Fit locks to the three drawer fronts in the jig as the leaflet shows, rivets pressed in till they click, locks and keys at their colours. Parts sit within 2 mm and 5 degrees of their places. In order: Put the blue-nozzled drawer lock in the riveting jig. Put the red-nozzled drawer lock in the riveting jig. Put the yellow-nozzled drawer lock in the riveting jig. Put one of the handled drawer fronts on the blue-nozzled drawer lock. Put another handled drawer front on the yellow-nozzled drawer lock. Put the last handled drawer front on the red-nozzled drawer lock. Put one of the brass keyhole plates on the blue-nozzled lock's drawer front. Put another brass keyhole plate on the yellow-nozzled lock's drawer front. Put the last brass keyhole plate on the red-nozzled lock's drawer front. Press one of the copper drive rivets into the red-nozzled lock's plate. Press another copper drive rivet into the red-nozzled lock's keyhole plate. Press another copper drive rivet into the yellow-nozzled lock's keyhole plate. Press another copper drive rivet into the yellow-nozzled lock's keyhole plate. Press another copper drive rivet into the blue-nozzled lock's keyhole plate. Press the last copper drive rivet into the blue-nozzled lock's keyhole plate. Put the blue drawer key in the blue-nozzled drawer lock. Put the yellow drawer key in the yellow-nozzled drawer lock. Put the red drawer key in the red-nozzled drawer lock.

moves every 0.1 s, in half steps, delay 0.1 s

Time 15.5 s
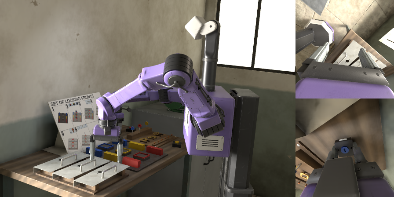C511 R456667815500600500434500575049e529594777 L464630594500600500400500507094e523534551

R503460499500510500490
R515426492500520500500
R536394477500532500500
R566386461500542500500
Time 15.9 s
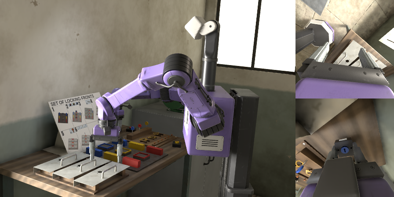C511 R457660815500600500439500579049e531592779 L464630594500600500400500507094e523534551

R597400443498546499500
R612426421498548499500
R610448398498548499500
R579462376496550498500
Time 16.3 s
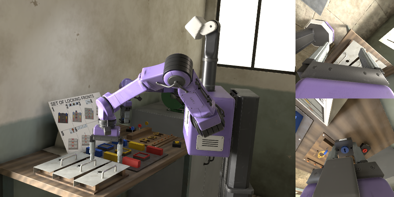C511 R472644805499600501462498592049e551585785 L464630594500600500400500507094e523534551

R531470359496550498500
R483474352496550498500
R448480352499548497500
R427482353498548499500
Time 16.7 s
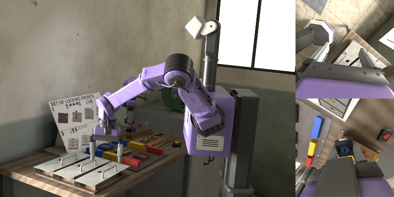C511 R476639783499600500489499599049e561584786 L464630594500600500400500507094e523534551

R419482356498548499500
R417482355498550499500e388508479 Le500498500
R418484358500550500500
R419500360499550502500
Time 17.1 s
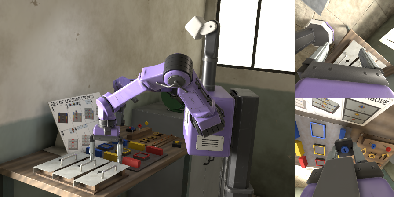C511 R463636759501600500517500599049e546584784 L464630594500600500400500507094e523534551

R423526367499550502500
R436552391499544502500
R458568426499538502500e439526466
R477566460499526502500e469526481
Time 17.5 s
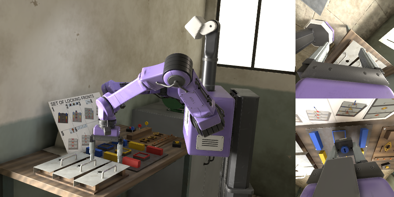C511 R451641739501600500543499590049e527586777 L464630594500600500400500507094e523534551

R493552483499518502500
R497534496
R500520500
R500512500
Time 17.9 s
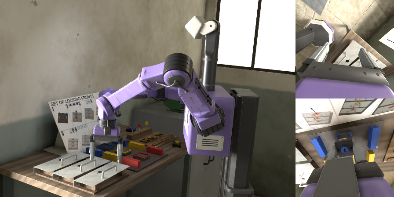C511 R449650735500600500552500586049e523589774 L464630594500600500400500507094e523534551

hold
hold
hold
hold
hold
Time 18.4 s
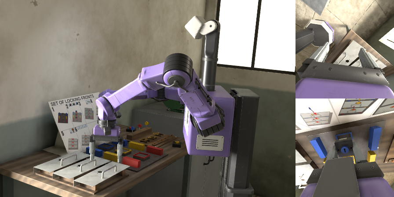C511 R449651735500600500552500586049e523590774 L464630594500600500400500507094e523534551

R502512501
R502524501
R502536501
R503538499
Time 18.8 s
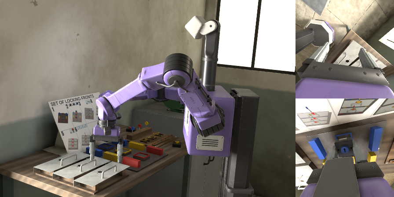C511 R449653735500600500552500586049e523590774 L464630594500600500400500507094e523534551

R501536498
R501530498500500500500
R500522500
R500516500
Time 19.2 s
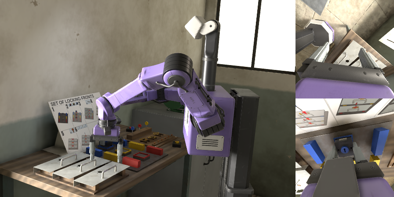C511 R449659735500600500552500586049e523592774 L464630594500600500400500507094e523534551

R500512500
R502510501
hold
hold
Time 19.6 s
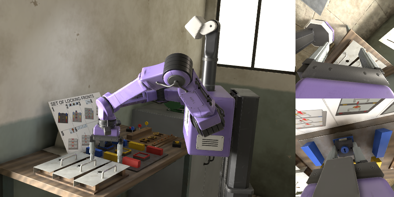C511 R449661735500600500552500586049e522593774 L464630594500600500400500507094e523534551

hold
R500504500501500498521
hold
hold
R500500500
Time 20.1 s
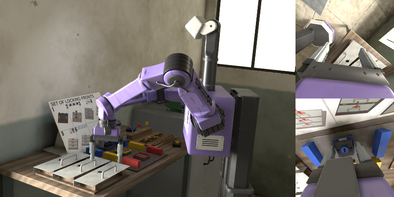C511 R449662735501600500552499586070e522593774 L464630594500600500400500507094e523534551

R501494498
R502472501
R504448506e508490506
R510422534499496502500
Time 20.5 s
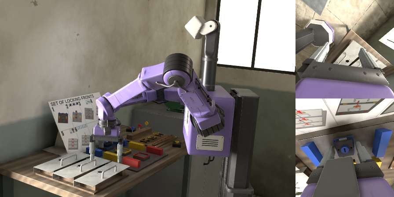C511 R449661735501600500552499586070e522592774 L464630594500600500400500507094e523534551

R520412568500492500500
R530422606500488500500
R541444631498488499500
R544464646498488499500
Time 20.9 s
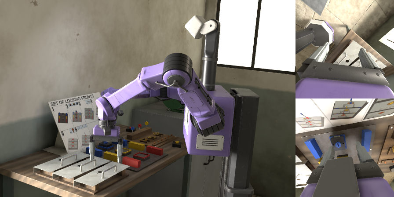C511 R452648744500600500549500587070e529588778 L464630594500600500400500507094e523534551

R544474651500488500500e577490529
R546480652501488498500e570496521
R546480652501486498500
R546480652501486498500
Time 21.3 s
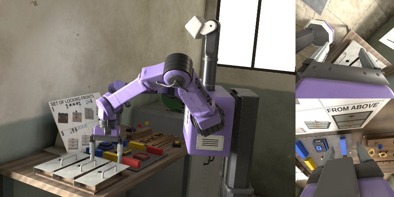C511 R459642768500600500542500591070e542586783 L464630594500600500400500507094e523534551

R546480652502488501500
R546480652502488501500
R546482652502488501500
R546480652502488501500
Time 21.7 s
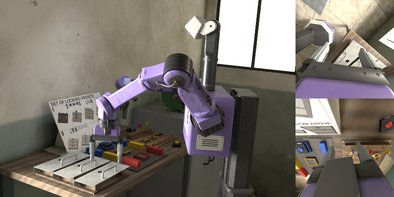C511 R467639793500600500535500594070e550585785 L464630594500600500400500507094e523534551

R546482652502488501500
R545494649500488500500
R543514644500488500500
R535556620502486501500
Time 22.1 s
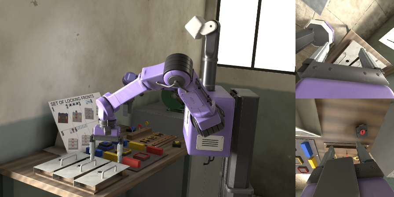C511 R474637819500600499528501596070e551584785 L464630594500600500400500507094e523534551

R526592588503488499500
R515602552504490500500
R507586526
R502558510504496502500
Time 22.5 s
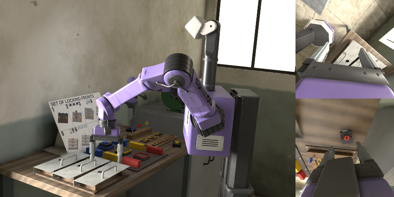C511 R479648835500600499522501598070e545586784 L464630594500600500400500507094e523534551

R499534502502498501500
hold
R498508499
hold
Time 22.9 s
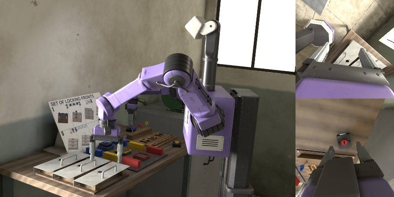C511 R480656836500600500520500598070e543588783 L464630594500600500400500507094e523534551

hold
hold
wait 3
R499500497
hold
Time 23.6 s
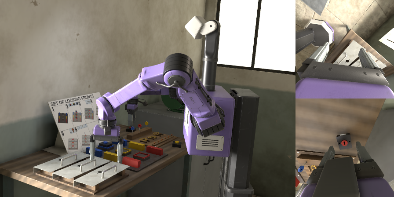C511 R479656836500600500520500598070e543588783 L464630594500600500400500507094e523534551

hold
hold
R500512500
R498528499
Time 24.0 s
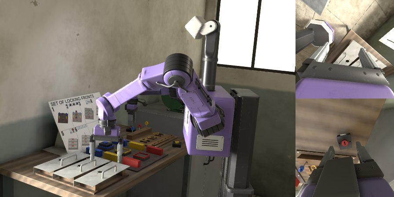C511 R479656836500600500520500598070e543588783 L464630594500600500400500507094e523534551

R498542499
R498546499500498500500
R500540500
R500532500
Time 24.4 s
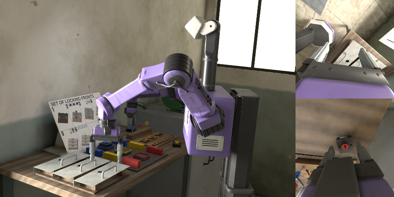C511 R479663836500600500520500598070e542589783 L464630594500600500400500507094e523534551

R500520500
R500514500
hold
hold
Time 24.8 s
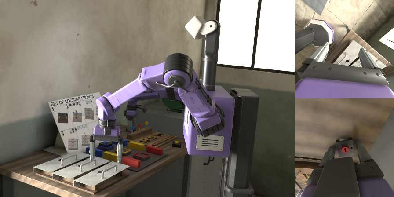C511 R479666836500600500519500598070e540591782 L464630594500600500400500507094e523534551

hold
hold
R500498500500500500460
R500498500500500500460
R500500500500500500460
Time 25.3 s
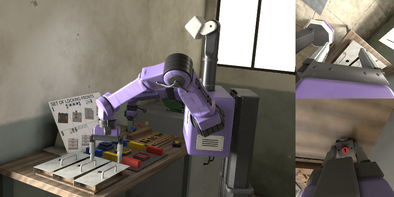C511 R479667836500600500519500598049e540591782 L464630594500600500400500507094e523534551

R500500500500500500490
R500486500500500500490
R500462500500500500490
R501426494
R501390485500498500500
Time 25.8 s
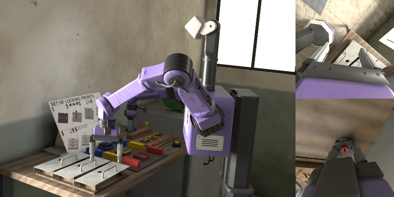C511 R479665836500600500519500598049e541590783 L464630594500600500400500507094e523534551

R502376459
R504384424
R503414390500496500500
R503448366
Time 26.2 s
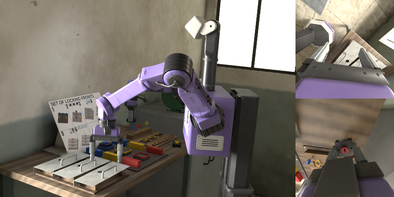C511 R479647831500600500518500598049e549585785 L464630594500600500400500507094e523534551

R504474351498496499500
R503488343
R504492342
R503494339496496498500
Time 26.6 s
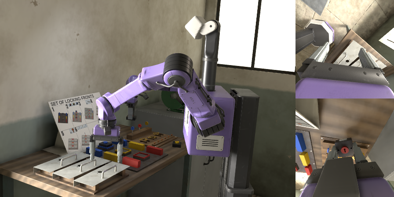C511 R479640808499600501517499599049e561584786 L464630594500600500400500507094e523534551

R505494340
R503494339498496499500
R504494342
R502494341498496499500
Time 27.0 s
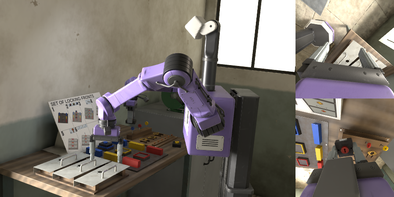C511 R480639782500600501515499599049e564584786 L464630594500600500400500507094e523534551

R503494352
R502496374
R504498406
R502498436
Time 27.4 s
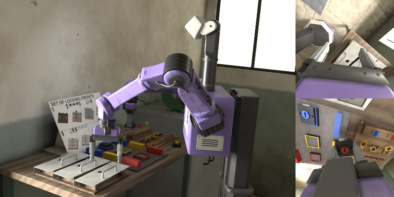C511 R480638758500600501513499599049e559584786 L464630594500600500400500507094e523534551

R502498463
hold
R502500492
hold
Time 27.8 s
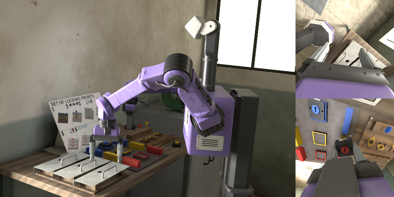C511 R480638750500600500513500599049e556584786 L464630594500600500400500507094e523534551

hold
hold
R500498500
B500500493
B500500479
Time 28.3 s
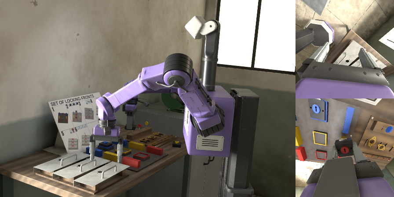C511 R480639750500600500513500599049e556584786 L464630594500600500400500507094e523534551

B500500462
R503500504 L500498504 B500500448
B500500438
B500500431
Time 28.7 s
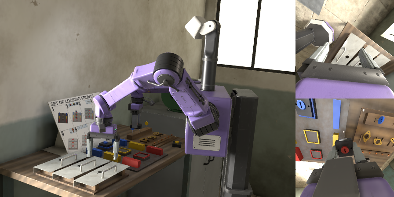C511 R490638759500600500523500597049e569584787 L459630606500600500401500516094e514534557

R502498501 B500500428
L500500500 B500500428
B500500431
B500500438
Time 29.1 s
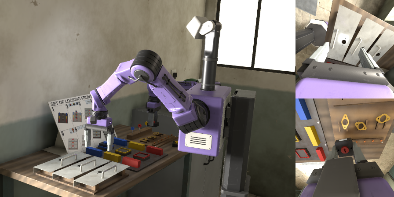C511 R515638775500600500543500590049e598584786 L452630632500600500407500537094e495534573

B500500449
B500500462
R497498496 L500500496 B500500477
hold
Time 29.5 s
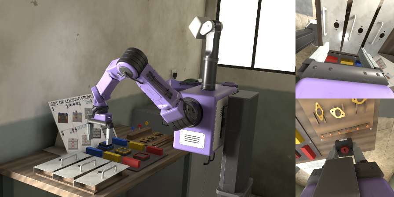C511 R535638783500600500556500583049e619584781 L451629652500600500414500551094e484534587

L498500495
hold
R498500499 L499500497
hold
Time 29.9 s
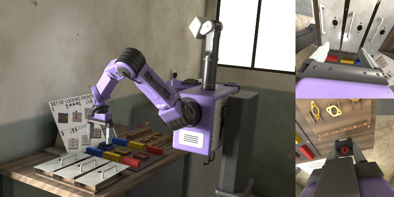C511 R537638784500600500558500582049e621584780 L450630653500600500415500552094e483534588

hold
R500498500
hold
hold
R489498477
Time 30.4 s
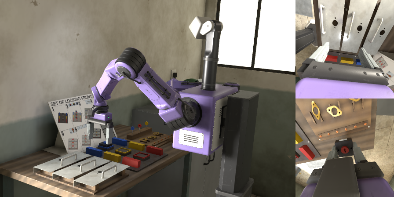C511 R537638784500600500558500582049e621584781 L450630653500600500415500552094e483534587

R475500450500498500500
R456498412
R443498385500496500500
R434496367
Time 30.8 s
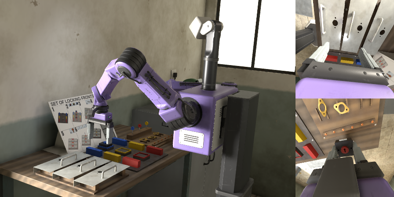C511 R532639775500600500557500582049e617584782 L450630653500600500415500552094e483534587

R431496359500496500500
R432498357e376490517
R430498357499496502500e367488508
R430496357497496501500e359492498
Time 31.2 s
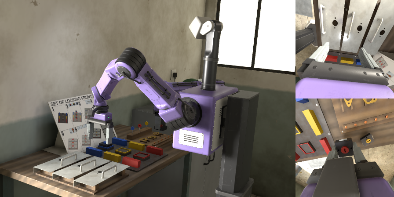C511 R521638752501600501555499583049e600582786 L450630653500600500415500552094e483534587

R430496357497496501500
R430496357497496501500
R430500357499496502500e347486454
R431514359499496502500e354496444
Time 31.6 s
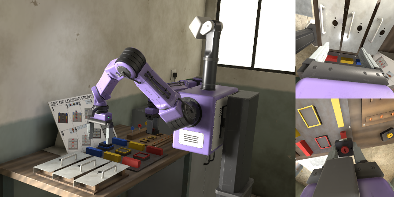C511 R509638729501600500554500584049e576579784 L450630653500600500415500552094e483534588

R435532368499496502500e363510433
R450548398499496502500e397526443
R466558432
R484552465
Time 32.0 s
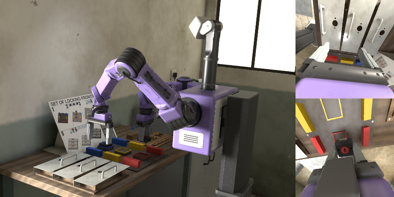C511 R499643709501600501552499586049e553580775 L450630653500600500415500552094e483534588

R494540486
R499526497
R500514500
R499508502
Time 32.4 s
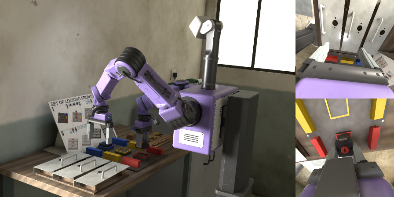C511 R498650706500600500551500586049e549584772 L450630653500600500415500552094e483533588

hold
R500502500
hold
hold
hold
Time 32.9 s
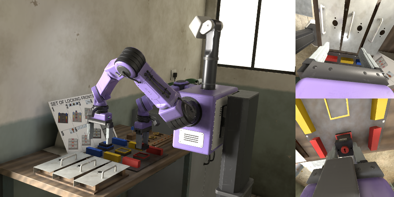C511 R498651706500600500551500586049e549584772 L450630653500600500415500552094e483534588

hold
R500498500
hold
R502498501
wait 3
R500510500
R500524500500498500500
R500534500e497526496
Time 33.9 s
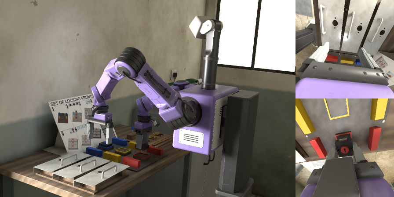C511 R498651706500600500551500586049e549585772 L450630653500600500415500552094e483534588

R499538502
R502536501
R502530501
R503522499
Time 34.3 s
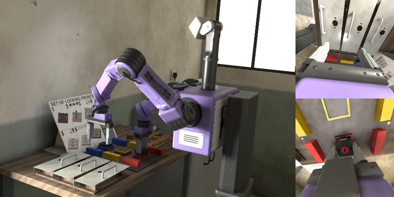C511 R498658706500600500551500586049e549589772 L450630653500600500415500552094e483534587

R500518500
R500512500
R500510500
hold
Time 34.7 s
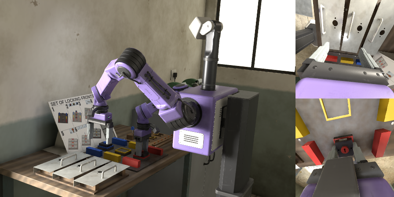C511 R498661706500600500551500586049e549590771 L450630653500600500415500552094e483534587

hold
hold
hold
R500502500501500498521
hold
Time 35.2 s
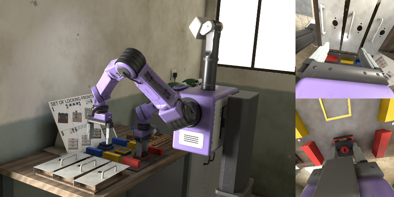C511 R498661706500600500551500586049e549591771 L450630653500600500415500552094e483534587

R500500500
hold
R500494500
R502474501e505492504
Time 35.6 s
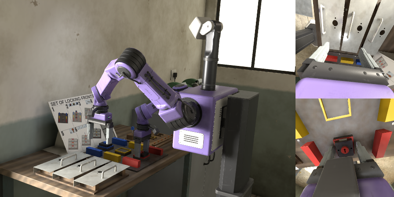C511 R498661706501600500551499586070e548590771 L450630653500600500415500552094e483534587

R503448504500502500500
R509410513500516500500
R519386525500530500500e534426526
R541388553500542500500e568428542
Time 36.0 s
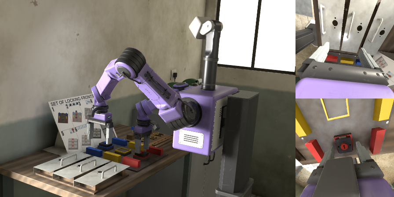C511 R498654707501600500553500585070e549586772 L450630653500600500415500552094e483534587

R563408580500548500500e602444555
R581440604500550500500e635464561
R591466618500550500500e655484556
R595484624499550497500e666500543
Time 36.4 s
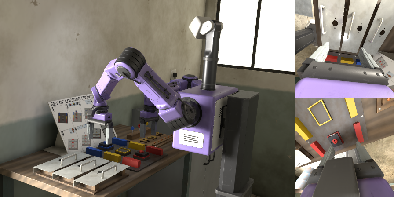C511 R507638718499600500572501569070e563576780 L450630653500600500415500552094e483534587

R598490623499550497500e673512529
R596492623501550498500e676518513
R598492623501550498500e672528495
R597494625501550498500
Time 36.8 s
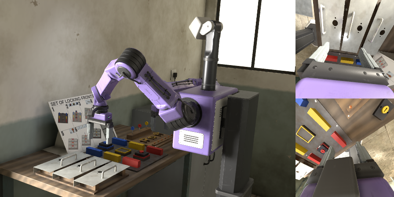C511 R522635738499600499588501547070e592577786 L450630653500600500415500552094e483534587

R597496625501550498500
R596510623502550496500
R592530616502550496500
R575568597502548496500
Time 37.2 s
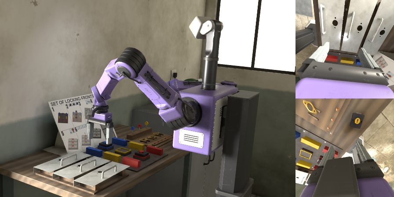C511 R538635759499600499598501520070e619583781 L450630653500600500415500552094e483534587

R556600572501548498500
R533606543501538498500
R516590521501528498500
R507560508
